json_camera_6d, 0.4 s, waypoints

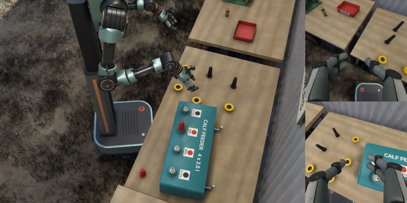R 223 -97 1804, 62 43 65, 7 81 -59, 50, tips 0 -34 146, 12 33 147, -12 33 147. L 138 -491 2141, 67 40 63, 7 81 -59, 41, tips 0 30 146, 12 -29 147, -12 -28 147. Base. Camera 1685, -3 -58 -81
{"right": {"position": [0.223, -0.097, 1.804], "rotation": [0.778, -0.411, -0.475, 0.067, 0.806, -0.588], "gripper": 0.050, "thumb": [0.000, -0.034, 0.146], "index": [0.012, 0.033, 0.147], "middle": [-0.012, 0.033, 0.147]}, "left": {"position": [0.138, -0.491, 2.141], "rotation": [0.744, -0.433, -0.509, 0.066, 0.806, -0.589], "gripper": 0.041, "thumb": [0.000, 0.030, 0.146], "index": [0.012, -0.029, 0.147], "middle": [-0.012, -0.028, 0.147]}, "base": [0.000, 0.000, 0.000]}

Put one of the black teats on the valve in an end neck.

{"right": {"position": [0.223, -0.097, 1.803], "rotation": [0.777, -0.411, -0.477, 0.068, 0.807, -0.586], "gripper": 0.050, "thumb": [0.000, -0.034, 0.146], "index": [0.012, 0.033, 0.147], "middle": [-0.012, 0.033, 0.147]}, "left": {"position": [0.138, -0.491, 2.141], "rotation": [0.743, -0.433, -0.511, 0.067, 0.807, -0.587], "gripper": 0.041, "thumb": [0.000, 0.030, 0.146], "index": [0.012, -0.029, 0.147], "middle": [-0.012, -0.029, 0.147]}, "base": [0.013, 0.043, 0.141]}
